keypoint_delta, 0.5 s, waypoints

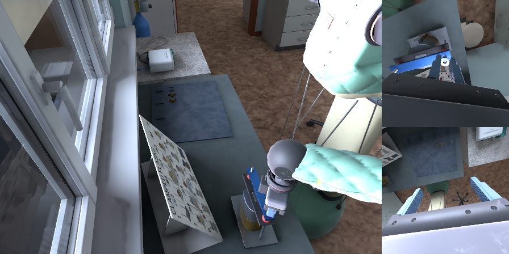R -36 272 1173, 0 100 0, -16 0 99, 110. L 191 663 363, 0 100 0, -37 0 -93, 20. Camera 882, -3 69 72, 100 4 0

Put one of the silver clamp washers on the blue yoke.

R499500500 L501507500505499518491499482
